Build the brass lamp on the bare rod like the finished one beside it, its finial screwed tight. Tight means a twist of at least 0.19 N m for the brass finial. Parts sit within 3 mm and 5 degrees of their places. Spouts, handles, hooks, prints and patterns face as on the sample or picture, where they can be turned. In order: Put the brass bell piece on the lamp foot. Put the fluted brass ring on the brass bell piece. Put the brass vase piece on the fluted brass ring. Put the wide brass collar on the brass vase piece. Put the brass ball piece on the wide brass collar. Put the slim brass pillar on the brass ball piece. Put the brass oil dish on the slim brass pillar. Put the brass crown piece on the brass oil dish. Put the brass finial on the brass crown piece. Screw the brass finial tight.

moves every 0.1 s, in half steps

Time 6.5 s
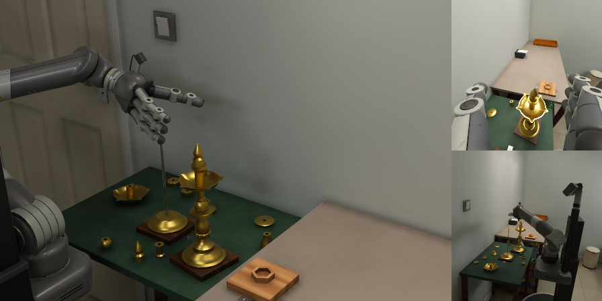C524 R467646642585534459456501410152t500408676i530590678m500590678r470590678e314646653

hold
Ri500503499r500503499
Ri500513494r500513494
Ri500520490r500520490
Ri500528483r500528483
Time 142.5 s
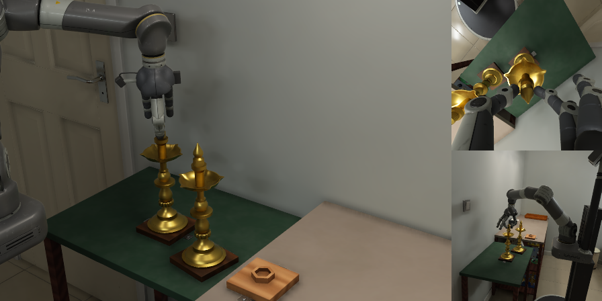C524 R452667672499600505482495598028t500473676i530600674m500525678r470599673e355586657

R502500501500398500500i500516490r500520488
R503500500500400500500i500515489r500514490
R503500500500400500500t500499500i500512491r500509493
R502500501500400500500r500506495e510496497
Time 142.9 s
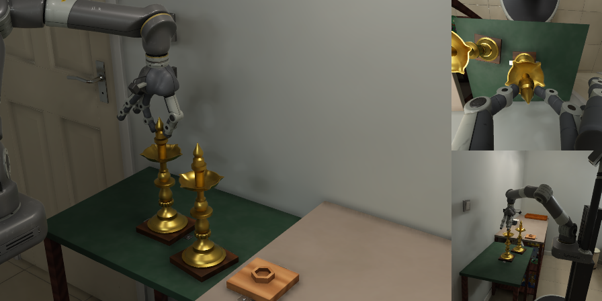C524 R452667672496600503418495556029t500473676i530621660m500525678r470621660e358584655

R499500502500400500500
R500500500500400500500i500501499
R502500501500400500500r500501499
R502500501500400500500
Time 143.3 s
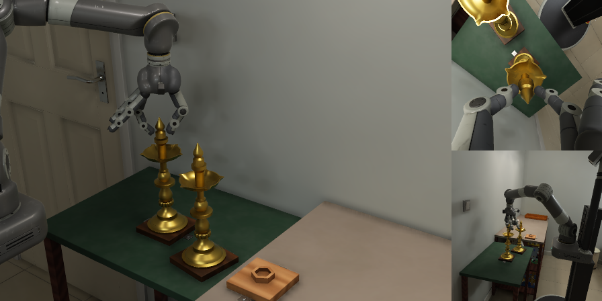C524 R452667672495600499402494482030t500472676i530623658m500525678r470624658e360583654

R499500502501400498500i500502498e496496495
R499498502501400498500
R499498502498402499500
R500500500500404500500
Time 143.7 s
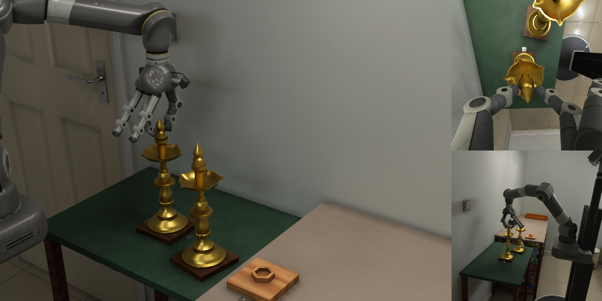C524 R452667673497600495442495419030t500472676i530623659m500525678r470625657e360581652

R499502502500404500500
R498500499500404500500
R497498500500404500500
R500498500500404500500
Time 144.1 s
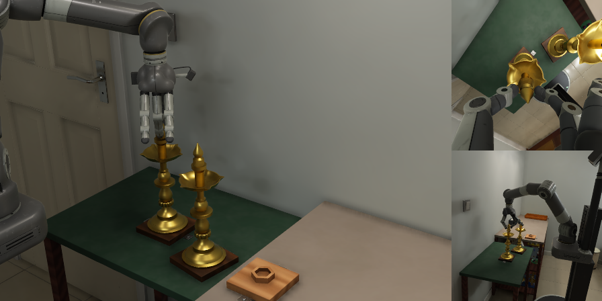C524 R452667673500600495513495401030t500472676i530623659m500525678r470625657e360577647

R500500500500404500500e495482479
R498500499501406498500
R498500499501406498500
R498500499500404500500
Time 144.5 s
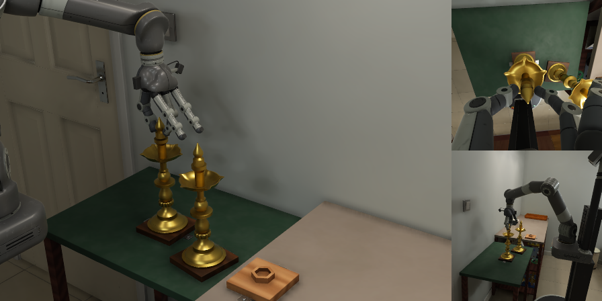C524 R452667673504600497576495436030t500472676i530623659m500525678r470625657e360572642

R498500499498404499500
R498500499498402499500
R498498499500414500500t500504500i500502498m500495500
R501498498500446500500e507490483
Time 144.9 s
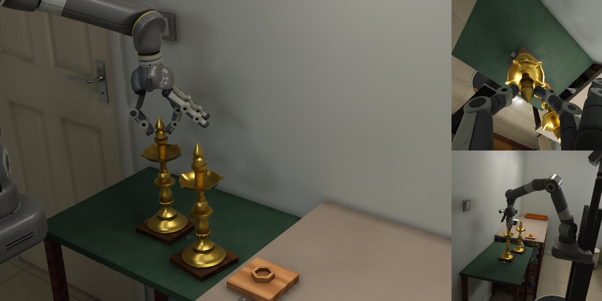C524 R451667673505600500600495502028t500473676i530623659m500524678r470625657e363567634

R501500498500476500500t500504500m500495500
Rt500504500i500502498m500495500
R500500500500502500500t500504500m500499500
R500500500500512500500t500501500m500497499
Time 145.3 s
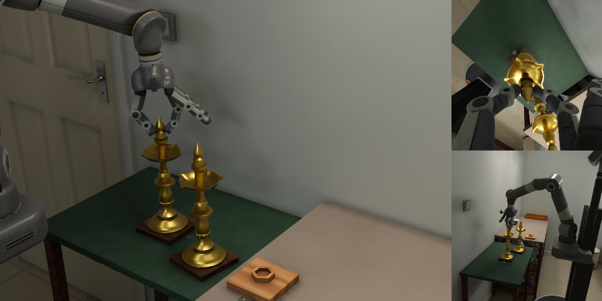C524 R452667673505600500599495512021t500476676i530622660m500521679r470625657e363566633

R499502502500530500500t500504499i500501499m500492497r500497503
R499502502500562500500t500505498i500499500m500490497r500495504
R500500500500588500500i500499501
R502500501500598500500
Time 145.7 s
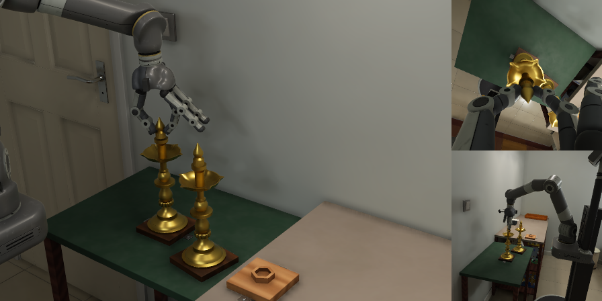C524 R452667673505600498595494469019t500477676i530618663m500520678r470620661e361569638

R502502501500598500500r500496503
R502502501502598501500i500501499e492528539
R502500501502598501500m500492498
R502500501500598500500
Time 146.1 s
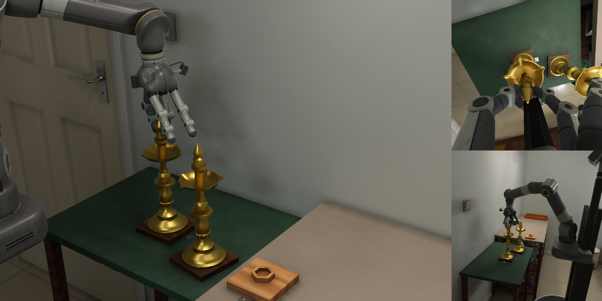C524 R452667673502600495547495412019t500477676i530619662m500520678r470617663e359575646

R502502501500598500500i500499501r500499501
R502502501500598500500
R503502500500598500500
R501502498500598500500i500500499m500492497
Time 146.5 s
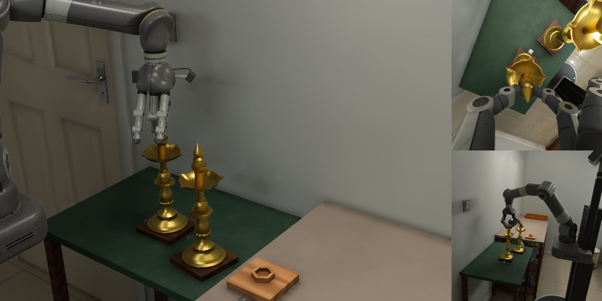C524 R452667673499600495474494404019t500477675i530619662m500520678r470616664e359579650

R501502498502598501500
R501502498502598501500
R501500498500598500500e499516514
R501500498500598500500
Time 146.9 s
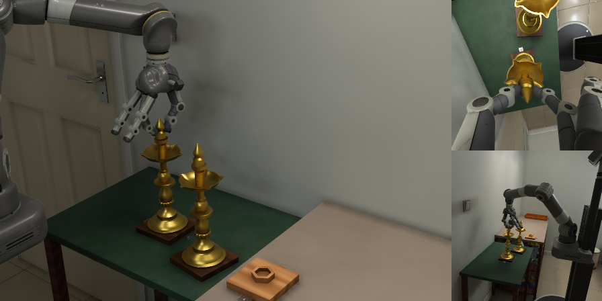C524 R452667673496600497414495449019t500477675i530614666m500519678r470616664e360582653

R501502498500598500500
R501502498500598500500t500506498i500504496m500491497r500498501
R500500497500600500500
R500500497500602500500i500504497r500497502
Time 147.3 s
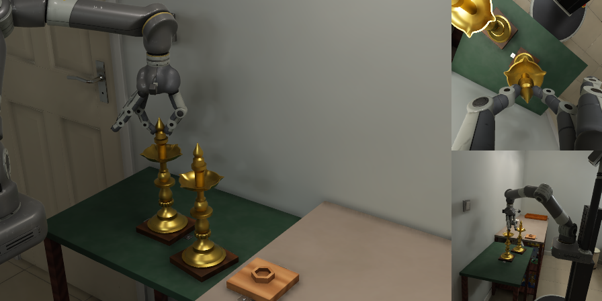C524 R452667673495600501403495522019t500477675i530613667m500519678r470614665e359584654

R500502497500602500500t500507498m500490497
R500502497500602500500i500504497m500488496r500498502e487512511
R498500499500600500500t500508497i500502499m500487495r500497502
R498502499500598500500
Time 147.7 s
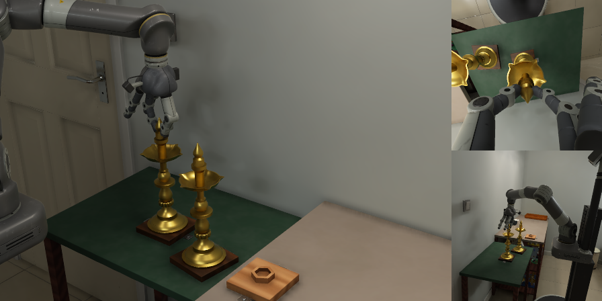C524 R452667673498600504447495585018t500478675i530616664m500519678r470612667e356586656

R498502499500598500500t500509497i500499501m500485495r500497502
R498500499500598500500t500510496i500497502m500484494r500497502
R498500499500598500500e485516511
R498502499500598500500t500511496i500497502m500482493r500497502
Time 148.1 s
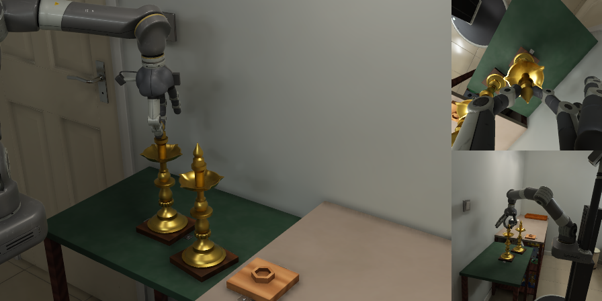C524 R452667673501600505520495598017t500478675i530613666m500519678r470608669e353588658

R497500500500596500500t500512496i500496503m500481493r500496502
R497500500500586500500i500495503m500480492
R498500499500552500500t500513495m500478491r500496502
R498500499500518500500
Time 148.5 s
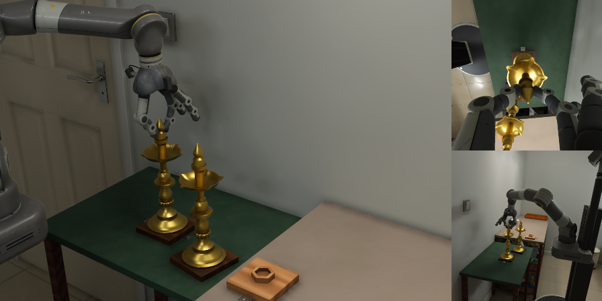C524 R452667673504600503572495569017t500479675i530608669m500519678r470604672e351590659

Rt500514494i500495503m500476490r500497502
Rt500515494i500494504m500475489r500496502
Rt500512496i500496502m500481493r500497501
R500500500500496500500t500504499i500501499m500493498r500501500
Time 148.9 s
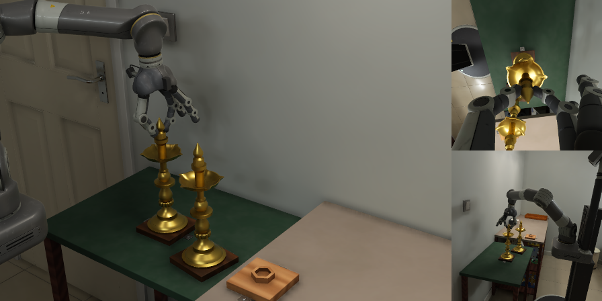C524 R452667673505600503573494568017t500479675i530603673m500519678r470600674e351591659

R500500500499492502500t500499500i500505497m500501500r500503498
R498500499499484502500t500498500m500502500
R500502500500472500500t500497500m500503500r500501499
R500502500500444500500t500496500m500503500e506496499
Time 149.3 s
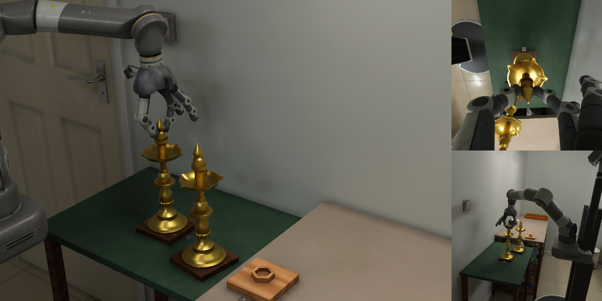C524 R452667673504600504564495577022t500477675i530608670m500522678r470602672e351590659

R500500500500416500500
R501500498500406500500t500499500
R501500498500404500500t500499500i500505496m500502500r500507496
R503500500500402500500t500499500i500511492r500514491e515492493
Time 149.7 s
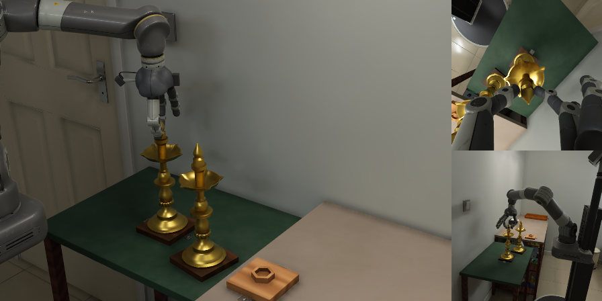C524 R451667672500600505500495600027t500474675i530609669m500524678r470604671e354587657

R503500500500400500500i500512491r500515490
R500500500500400500500t500499500i500510492r500512492
R501498498500400500500i500506495r500509494
R503500500500400500500i500504496r500505496
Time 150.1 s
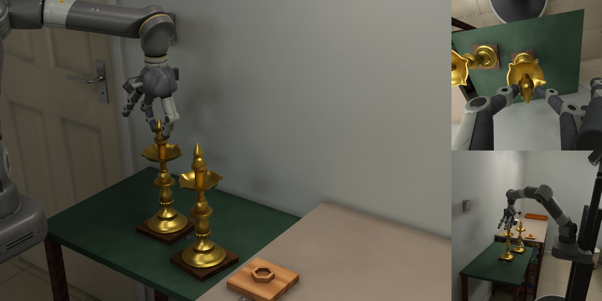C524 R452667672496600504430495572029t500473675i530621659m500525678r470622660e357585655

R502500501498400499500i500503498r500503497e510498500
R500500503498400499500
R499500502500400500500r500503497
R501500498500400500500r500504496
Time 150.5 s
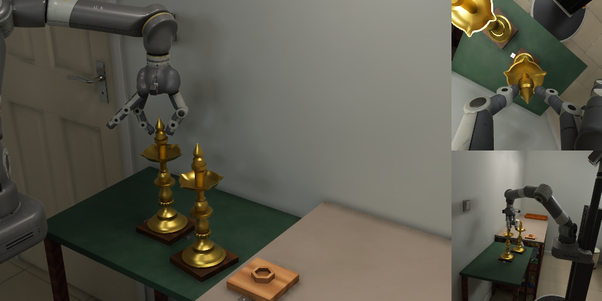C524 R452667673495600500400495502029t500473676i530625657m500525678r470621660e359584654

R500500500500400500500
R500500503500398500500e499496494
R500500503500400500500r500503497
R499498502500402500500
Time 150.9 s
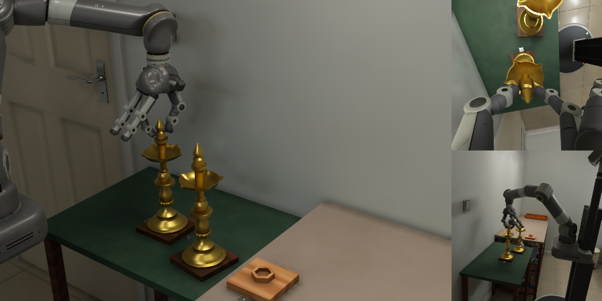C524 R452667673496600496428495431029t500473676i530625657m500525678r470621660e360582653

R499498502500402500500
R499500502500404500500
R500500500500404500500r500503497e492488487
R498500499501404498500
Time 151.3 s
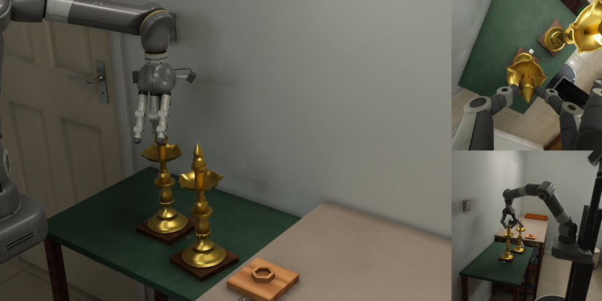C524 R452667673499600494494494400029t500473676i530625657m500525678r470620661e359579650

R497500500501406498500
R498500499500406500500r500503497
R498500499500404500500
R498500499500404500500r500503497
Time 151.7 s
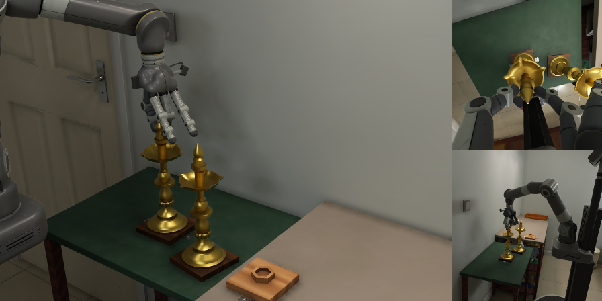C524 R452667673503600496563495423029t500473676i530625657m500525678r470619662e359574644

R498498499498404499500r500503497
R498498499500404500500r500503497e506478472
R498500499500402500500r500503497
R500500500500414500500t500504500m500495500r500508493
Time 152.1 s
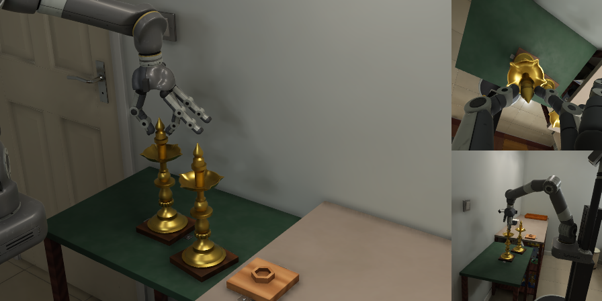C524 R451667673505600499599495487029t500473676i530625657m500525678r470616664e361569637

R501500498500446500500
R501500498500476500500t500504500m500495500
Rt500504500m500495500
R500500500500504500500t500501500m500496499r500503497
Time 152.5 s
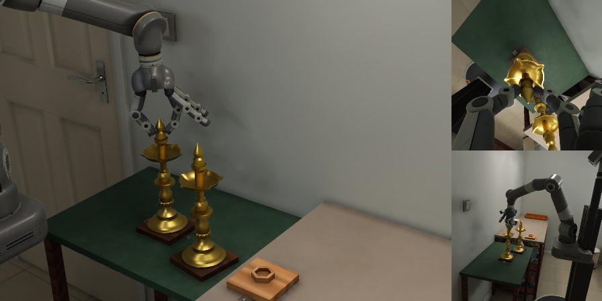C524 R452667673505600500599495513022t500476676i530625657m500522679r470622660e363567634

R500500500500512500500t500503499i500498502m500492497r500501499
R499500502500530500500t500505499i500497503m500491497r500499500
R499500502500562500500i500496503
R499500502500588500500r500500499
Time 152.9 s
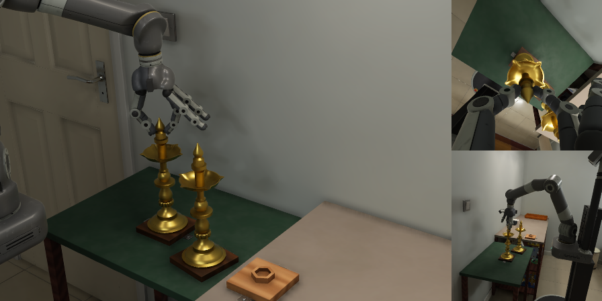C524 R452667673505600499599495487019t500477676i530621660m500520678r470617663e361569637

R500500500500598500500i500498502
R502502501500598500500t500504498i500495504m500491497r500503497e486530539
R502502501500598500500t500505498m500490497r500504497
R502502501500598500500t500506498i500497502m500489497r500504497
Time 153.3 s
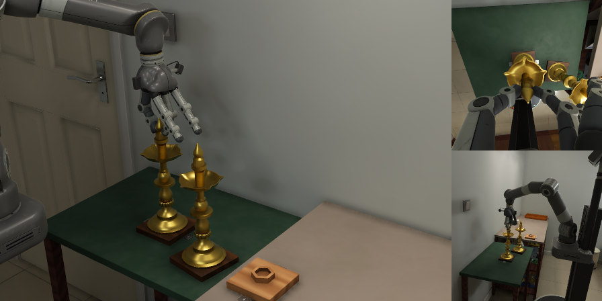C524 R452667673503600496563494422019t500478675i530616664m500520678r470614666e359575645

R503502500500598500500i500497502m500489496r500503497
R501502498500598500500t500507498i500496502m500488496r500501499
R500502500500598500500t500508497i500496503m500487495
R503502500502596501500t500509497i500496503m500486495r500495503
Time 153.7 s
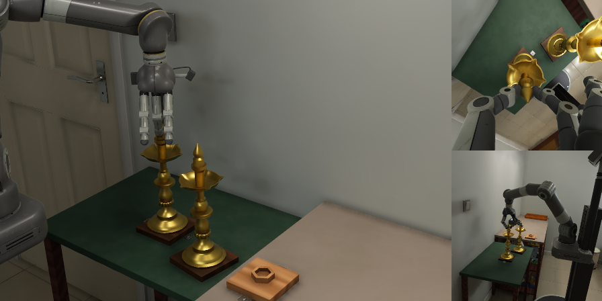C524 R452667673500600494492494400018t500478676i530612666m500519678r470617663e359579650

R501502498502598501500
R501500498500598500500t500510496i500496502m500484494r500494504e501518518
R501502498500598500500t500511496i500497502m500483494r500494504
R501502498500598500500t500512496i500497502m500482493r500494504
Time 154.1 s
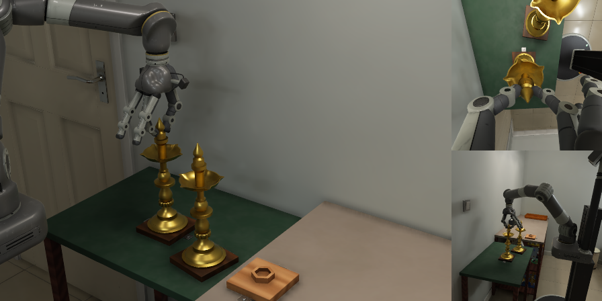C524 R452667673497600496426495433018t500478675i530608669m500519678r470610668e359583653

R501500498500598500500i500497502m500481493r500495503
R501502498500598500500t500513495i500496502m500480492r500496502
R500502497500600500500m500479491r500496502
R500500497500602500500t500514495i500497502m500478491r500496502
